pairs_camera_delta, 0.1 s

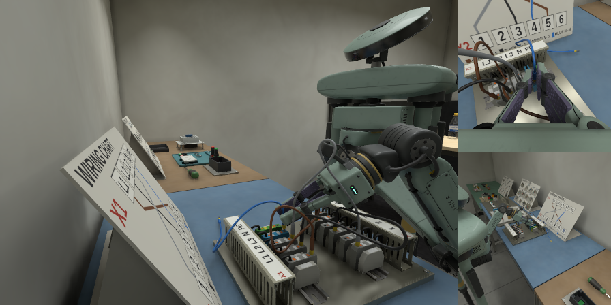R 117 122 456, -81 55 18, 8 -19 98, 6. Base. Camera 307, -2 -98 -19

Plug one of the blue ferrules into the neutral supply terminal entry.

position x=+1 y=+9 z=+2 rotation rx=+0.2 ry=+0.3 rz=-0.9 grip=-6 | base forward=+0 left=+0 turn_left=+0.0
